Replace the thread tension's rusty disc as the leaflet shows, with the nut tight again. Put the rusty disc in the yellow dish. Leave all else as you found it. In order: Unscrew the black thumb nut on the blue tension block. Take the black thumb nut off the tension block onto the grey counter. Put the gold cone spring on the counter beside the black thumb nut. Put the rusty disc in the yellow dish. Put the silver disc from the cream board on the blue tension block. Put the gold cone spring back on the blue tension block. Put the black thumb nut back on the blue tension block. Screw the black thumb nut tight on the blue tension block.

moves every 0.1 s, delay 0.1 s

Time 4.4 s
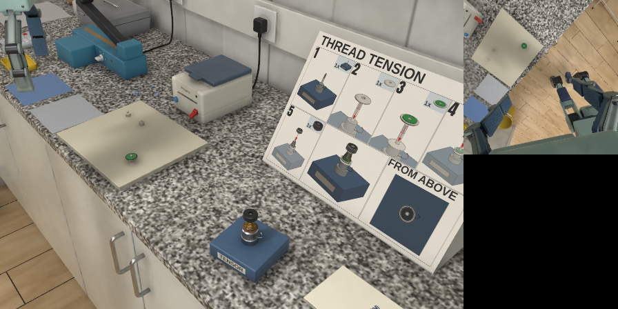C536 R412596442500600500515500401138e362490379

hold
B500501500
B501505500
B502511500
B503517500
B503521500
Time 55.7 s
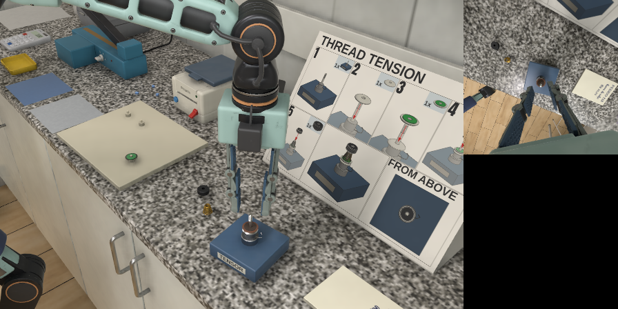C536 R507629392500600500599500483035e422542397

R500507500
R500514500
R500520500
R500521501
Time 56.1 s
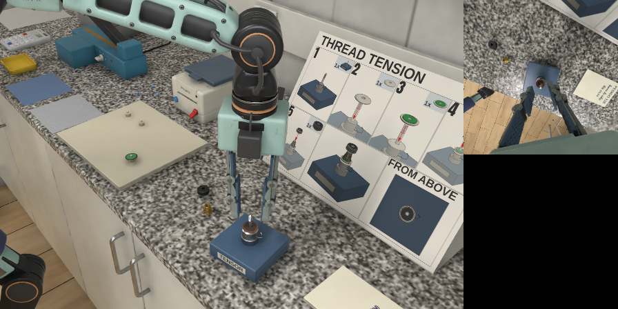C536 R507633392500600500599500483035e422543397

R500517501
R500511500
R500506500
hold
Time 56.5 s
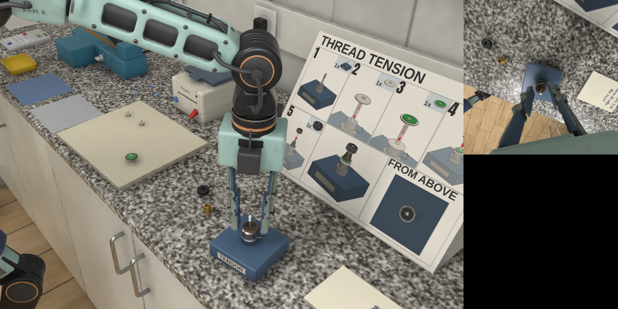C536 R507640392500600500599500483035e423546397

hold
hold
R500499500500500500484
hold
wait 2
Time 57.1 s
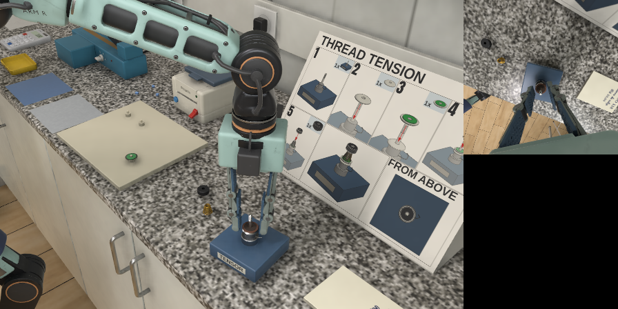C536 R507640392500600500599500483027e423546397

hold
hold
R500498500500500500494
R500495500
R500491500
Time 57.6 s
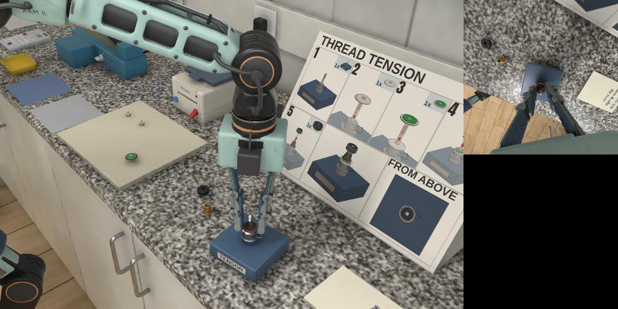C536 R507640392500600500599500483024e423546397

R500488500
R500489500
hold
hold
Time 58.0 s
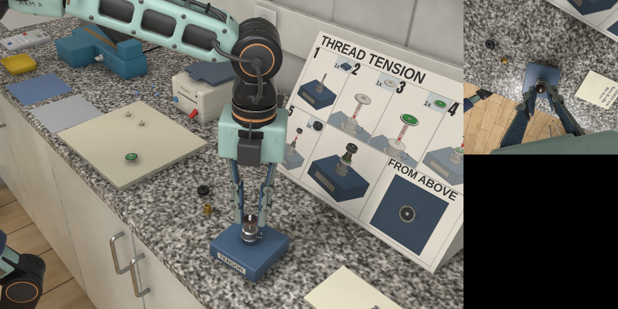C536 R507635392500600500599500483024e422544397

hold
R500488500
R499477501
R494476506
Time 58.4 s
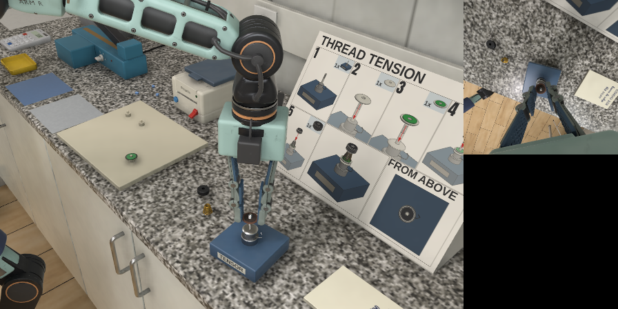C536 R507634392500600500599500483024e422543397

R487486514
R478494525
R469499535
R464501540
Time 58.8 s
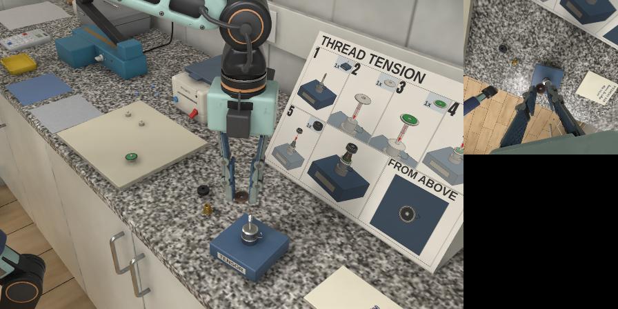C536 R502626398500600500599500483024e417533399

R463502541
R463503541
R462503542
R463502541e483479513
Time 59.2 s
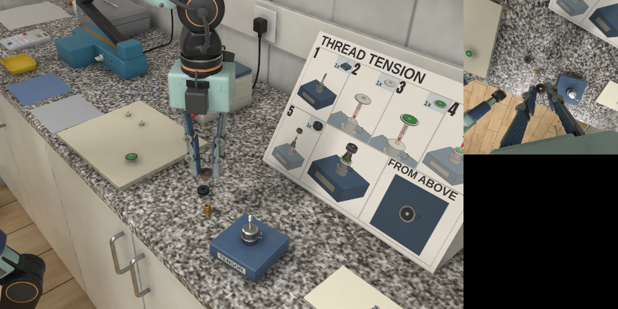C536 R487628416501600500599499483024e408518405

R463503541e484482513
R463503542
R464502541
R463502542
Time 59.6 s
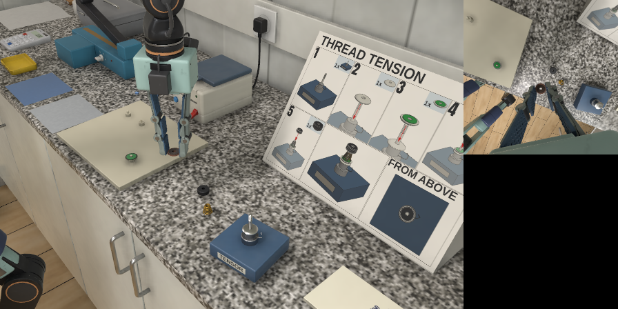C536 R471629434501600500599499483024e401510411

R463503541
R464503540
R464503541
R463503542
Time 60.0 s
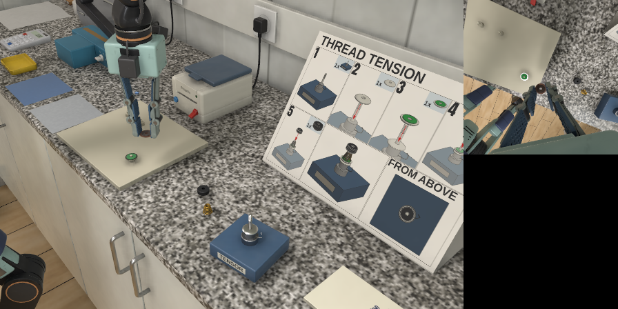C536 R455630452500600500599499483024e395504420

R463503541
R464502541
R464503541
R464503541
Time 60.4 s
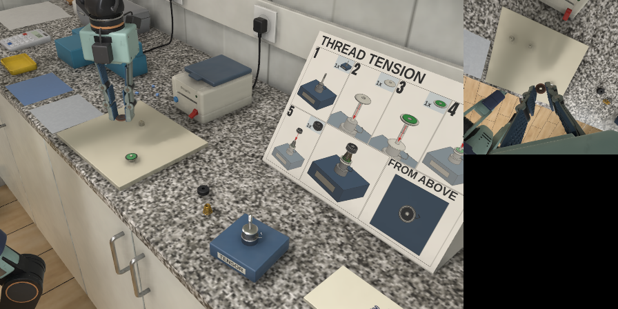C536 R439631470500600500599500483024e390501429

R464502541
R463503542
R464503541
R464503541
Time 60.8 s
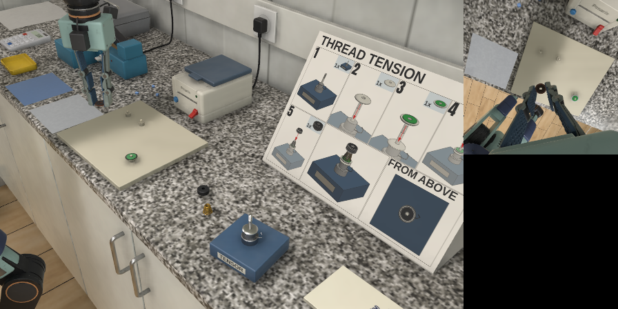C536 R423632488500600500599500483024e386500438

R464503541500501500500
R464503541
R463503542
R464503541
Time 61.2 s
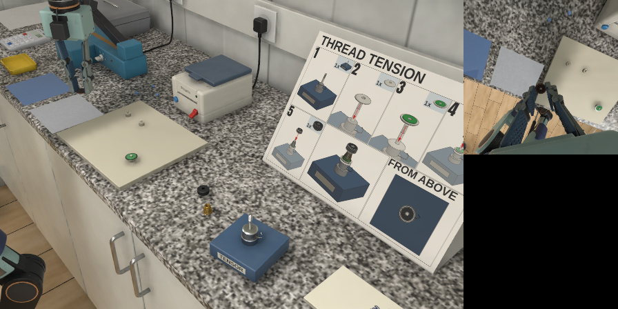C536 R407634506500600499598500482024e383502449

R464503542
R463503542
R464503541
R463503542
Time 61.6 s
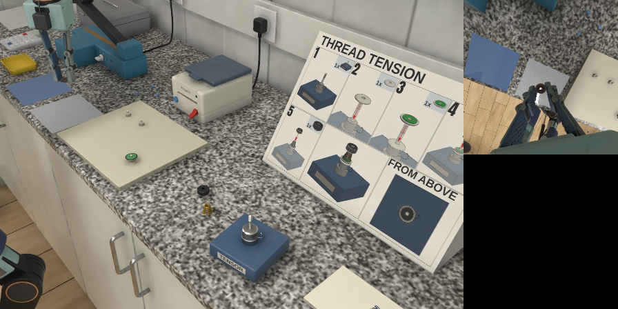C536 R391635524500600499598500482024e380506461

R463503542
R463503543
R464503542
R465503541
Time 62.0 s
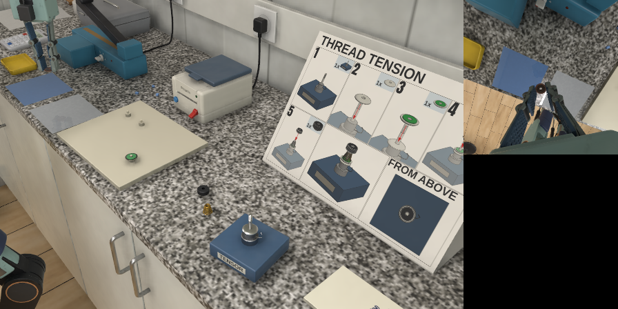C536 R375636542500600499598500482024e375512474

R464503541
R464503541e486523528
R463503543
R464503542
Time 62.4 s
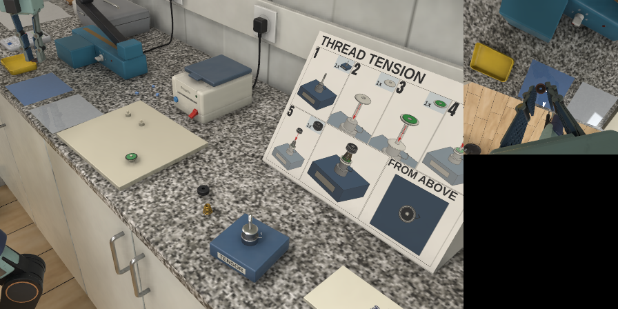C536 R359638560500600499598500482024e368521487

R462503543501499500500
R463504542
R465506541
R469511536
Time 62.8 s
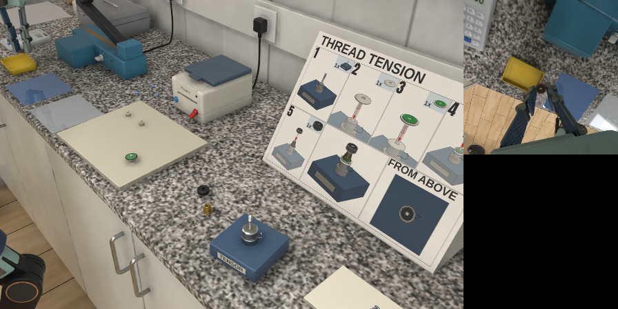C536 R343639578500600499599500483024e358535499

R475516529
R485521519
R494522508
R499514502
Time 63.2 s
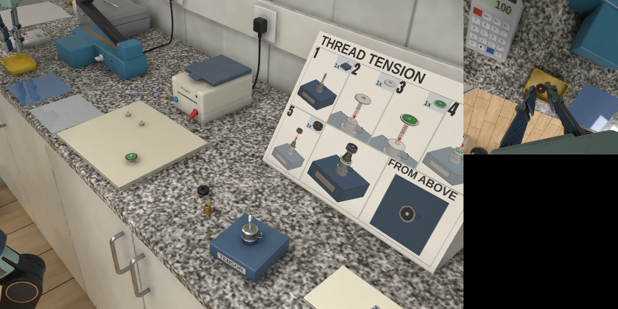C536 R333645591500600499599500483024e348552508

R500505500501500500500
hold
hold
R505501492
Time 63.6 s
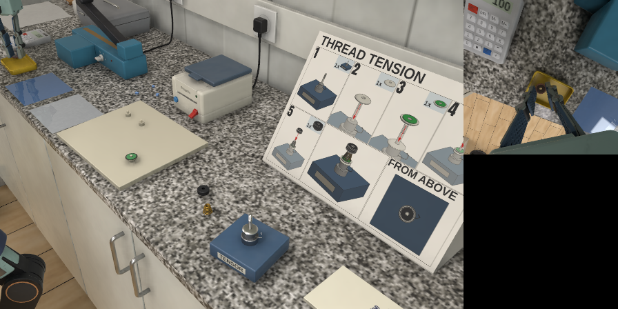C536 R332649591500600500599500483024e348554508

R508504485
R508507485
R506510490
R503507496
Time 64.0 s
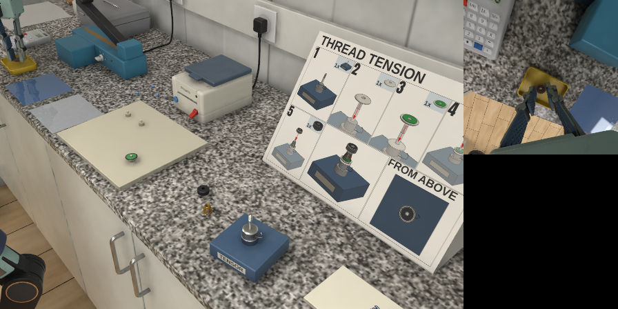C536 R335651587500600501599500483024e351548506

hold
hold
hold
R499501500
R499503500
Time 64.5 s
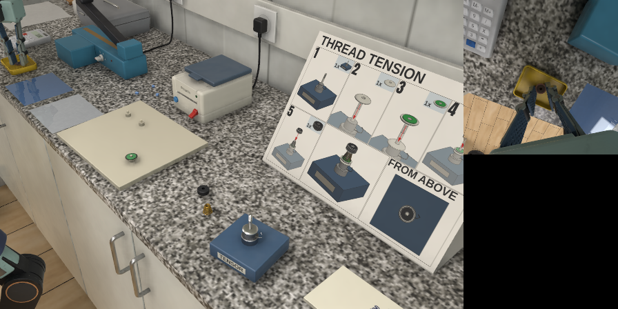C536 R335653586500600500599500483024e352548506

R499505500
R500505500
R500505500
R500500500
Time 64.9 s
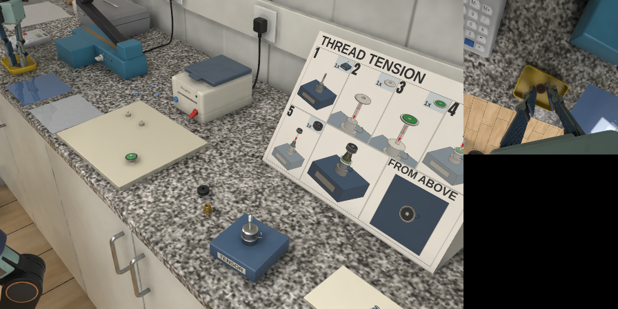C536 R335654586500600500599500483024e352549507

hold
hold
hold
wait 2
R500500500500500500514
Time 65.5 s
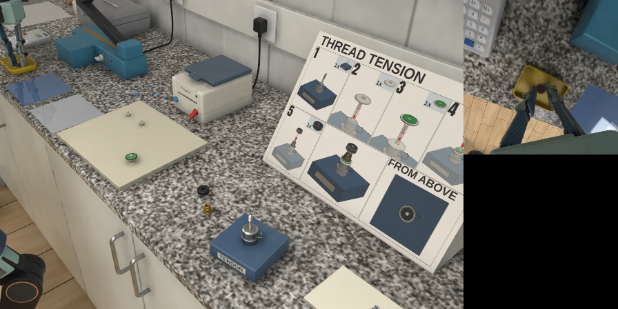C536 R335654586500600500599500483024e352549506

R500500500500500500511
hold
hold
R500495500
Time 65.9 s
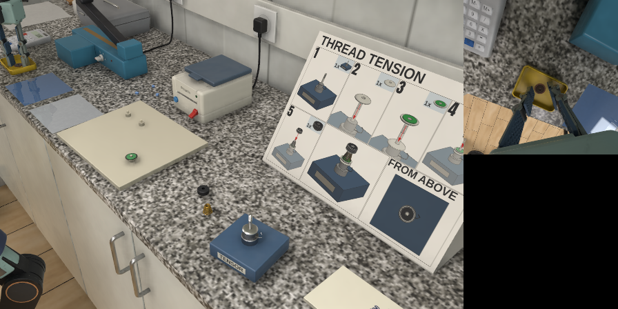C536 R335654586500600500599500483035e352549506

R500483500
R501472499
R505467495
R511469487
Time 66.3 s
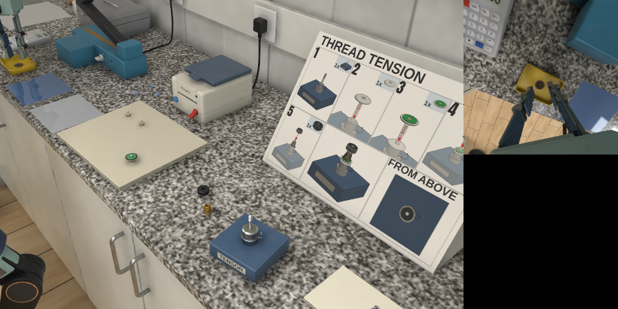C536 R335645585500600500599500483035e352545505

R520477476
R528487467
R534494461
R535498458
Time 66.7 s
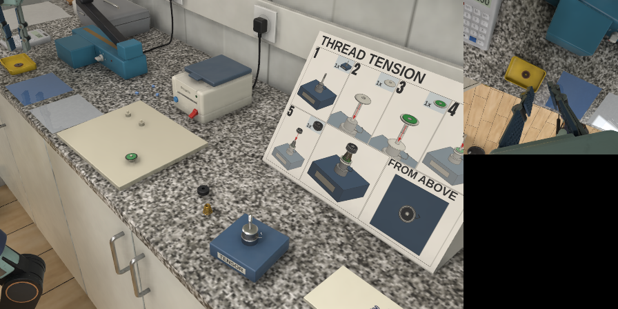C536 R345637574500600501599500483035e358531497

R535500458
R535500458
R536500458
R535499459
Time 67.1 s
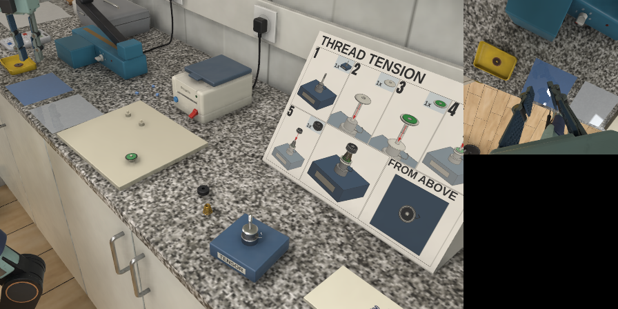C536 R361637556500600501599500483035e367518484

R536499458
R536500457
R536500457
R536500458
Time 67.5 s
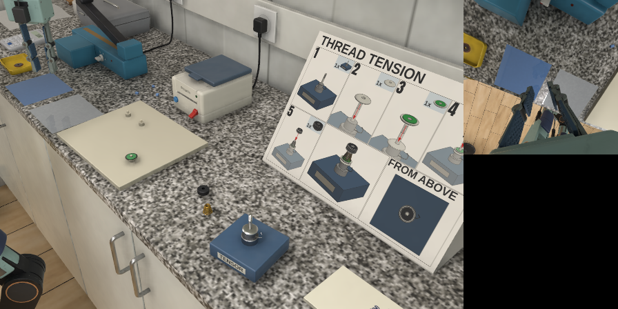C536 R376637537500600501599500483035e374510472

R537500457
R536500458
R535500459
R535500458
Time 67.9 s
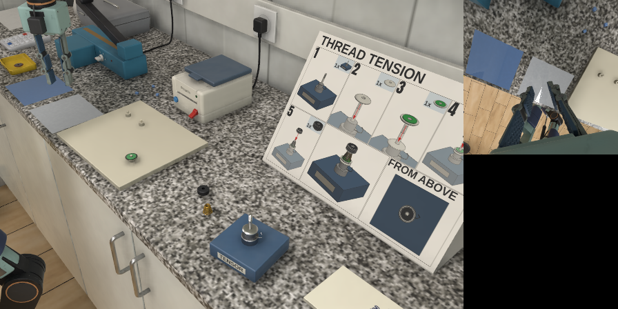C536 R392637519500600501599500483035e379504460

R537499457
R536500457
R536500458
R535500460
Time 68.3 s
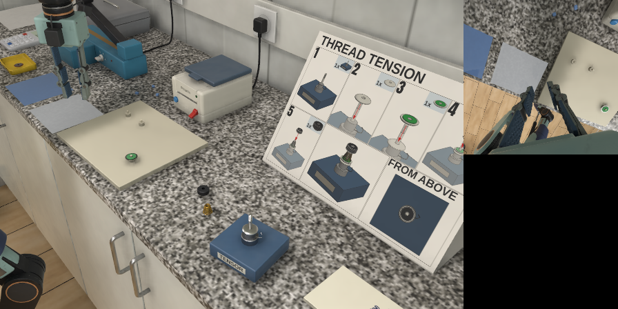C536 R408637501500600501599500483035e382501448

R536500458
R537500458
R536500458
R535500459
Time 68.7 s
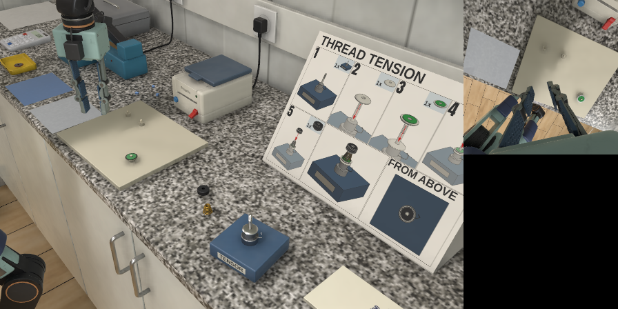C536 R423637483500600501599500483035e386501438

R536500458e512504475
R535502459e514506477
R531508464
R525515471
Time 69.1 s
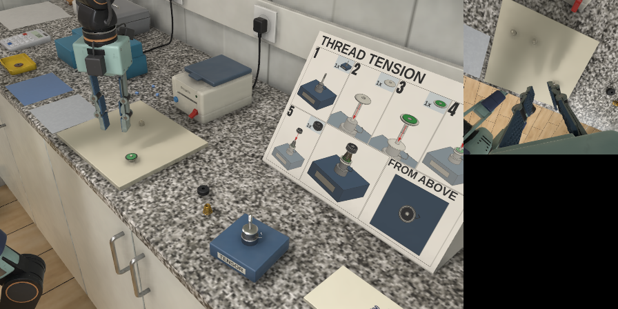C536 R439637465500600500599500483035e391502428

R515520483
R507519492
hold
R501503500
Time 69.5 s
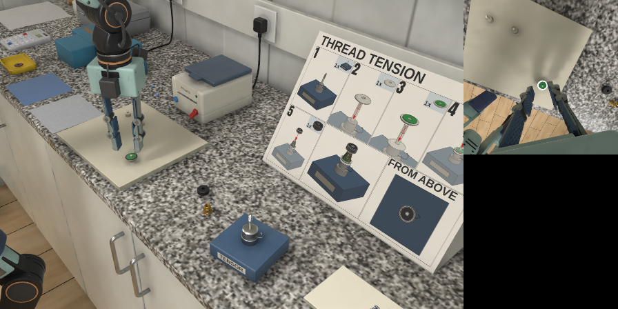C536 R444645458500600500599500483035e398507425

hold
hold
R501505499
R502511498
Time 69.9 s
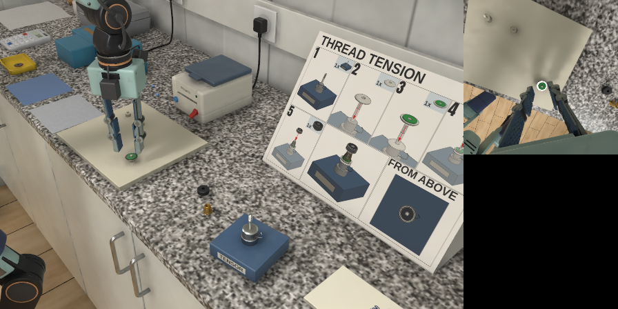C536 R445645458501600500599499483035e399507425

R502513498
R500510499
R499505500
hold
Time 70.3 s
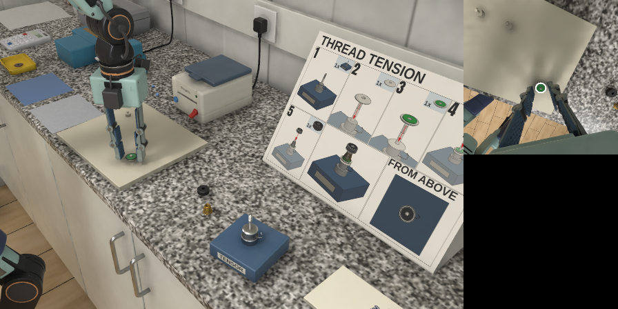C536 R445650457500600500599499483035e402510426

hold
R501500500500501500484
hold
R500500500
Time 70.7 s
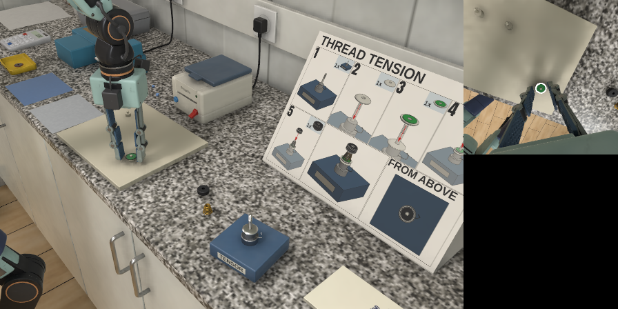C536 R445650457501600500598499482032e402510426

hold
hold
hold
R500499500500500501492
R500493500
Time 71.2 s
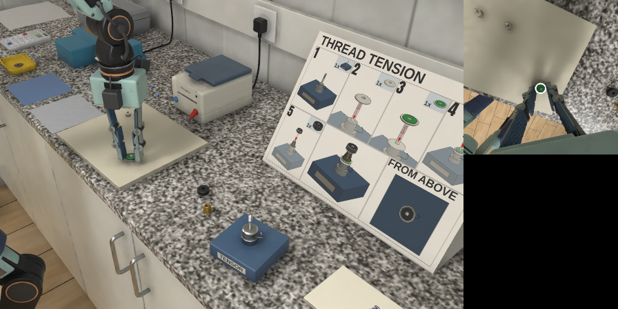C536 R445650457501600500598499482026e402510426

R500486499
R503479496
R509475491
R519478481
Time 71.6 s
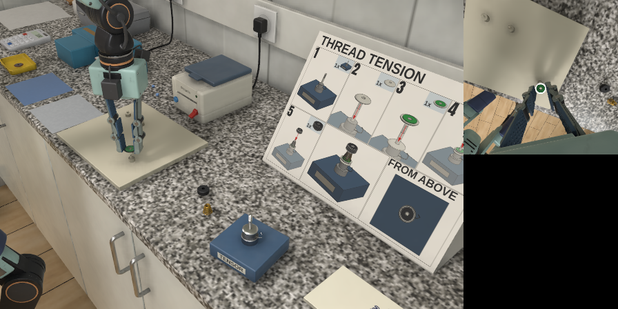C536 R446643456500600500598500482026e399507424

R528483471
R534489465
R536492463
R535493464
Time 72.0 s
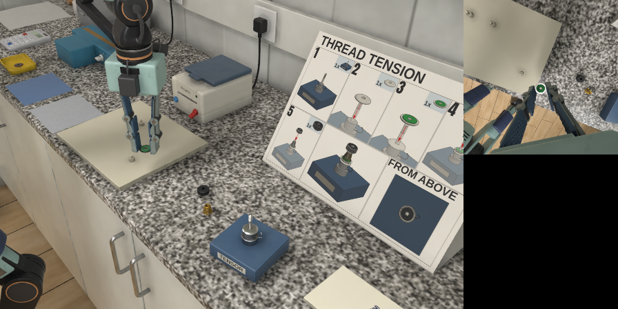C536 R458636443499600500598501482026e399507417

R535493463
R535493463500500499500
R536493462
R535493464
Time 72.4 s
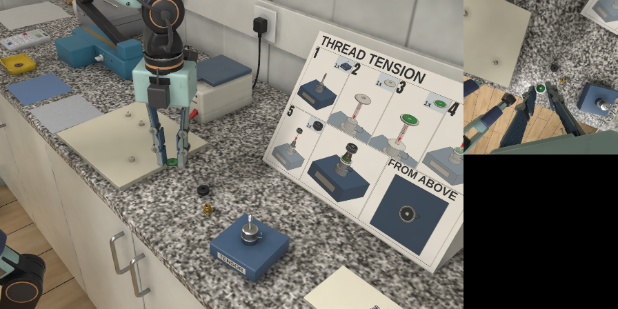C536 R473633427499600500598501482026e403512409

R536492464
R537492463
R536493463
R535494464
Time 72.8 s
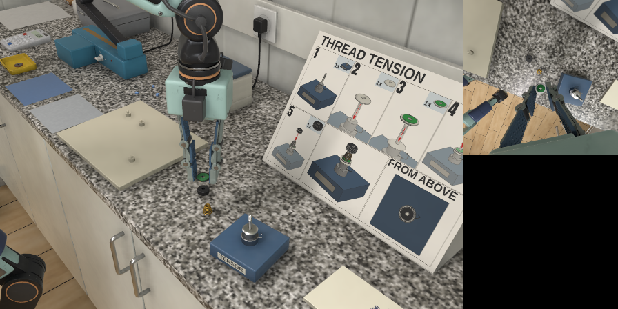C536 R489629411499600500598501482026e410521402

R535494465
R533496466
R529500470
R519508480
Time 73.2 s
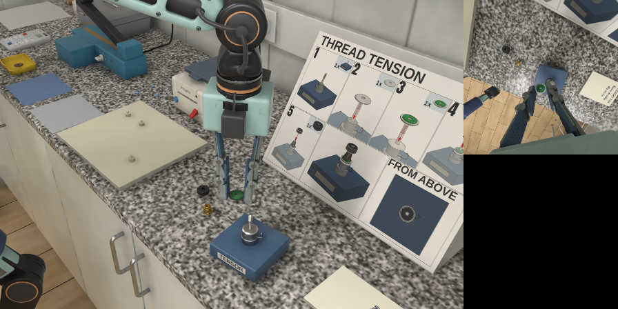C536 R503627396499600501598501482026e418534398

R510513490
R504510496
R502503499
hold
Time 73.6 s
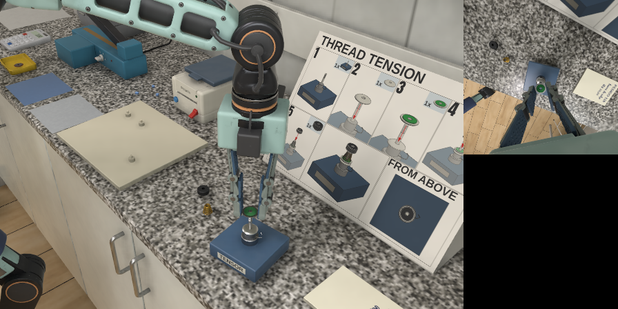C536 R507631391500600500598500482026e422542397

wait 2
R500501501
R500503501
R500505501
R500505500
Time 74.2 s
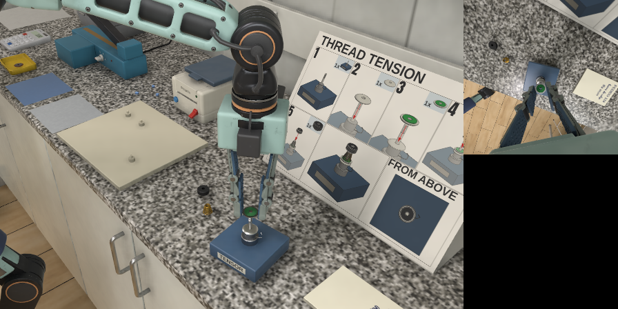C536 R507632392500600500598500482026e422543397

R500505500
R500505500
R500505500
R500505500
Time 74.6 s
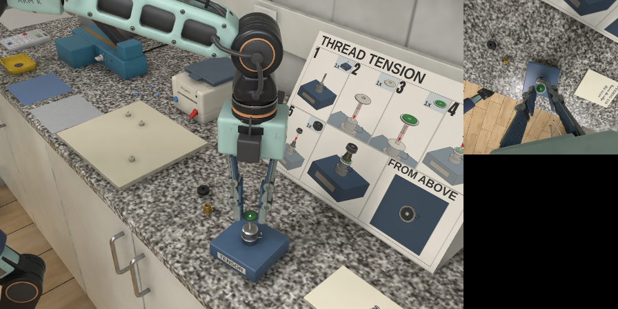C536 R507634392500600500598500482026e422543397

R500505500
R500505500
R500505500
R500505500
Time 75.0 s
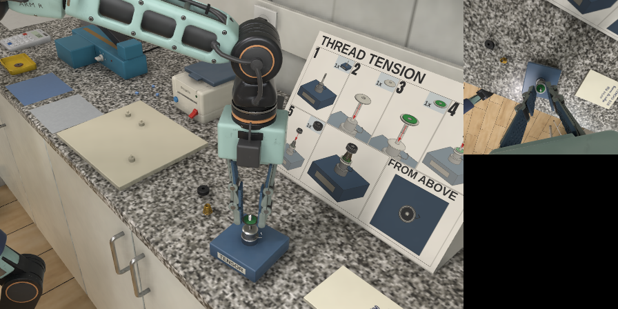C536 R507636392500600500598500482026e422544397

R500505500
R500505500
R500505500
R500506500
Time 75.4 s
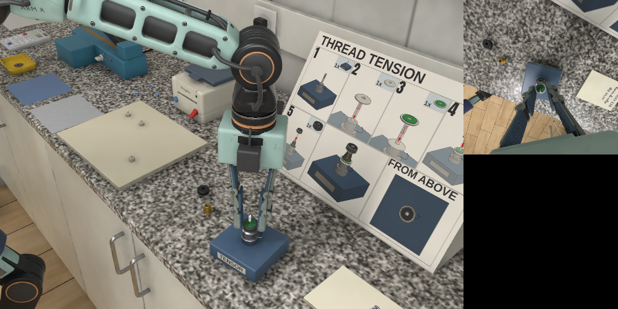C536 R507638392500600500598500482026e423545397

R500505500
R500505500
R500506500
R500500500
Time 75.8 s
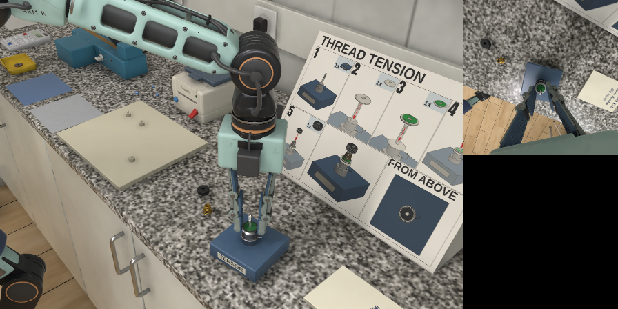C536 R507640392500600500598500482026e423546397

hold
hold
hold
hold
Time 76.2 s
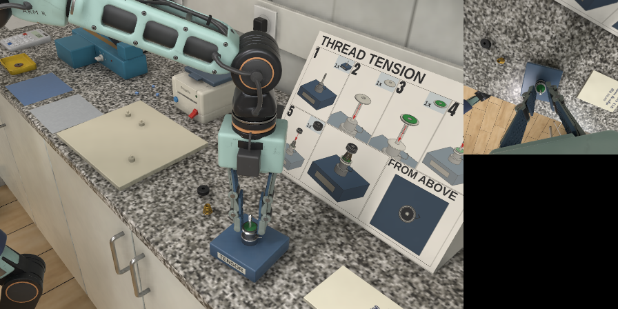C536 R507640392500600500598500482026e423546397

hold
R500501500500500500515
R500501500500500500509
hold
hold
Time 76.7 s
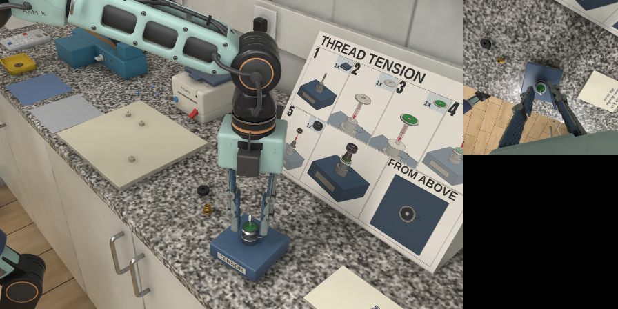C536 R507640392500600500598500482035e423546397

R500499500
R500491500
R500479500
R500472500
R499472501
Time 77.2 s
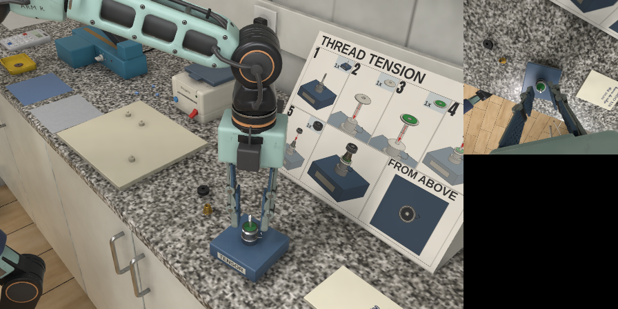C536 R507636392500600500598500482035e422544397

R495480508
R487490519
R479500529
R472506538
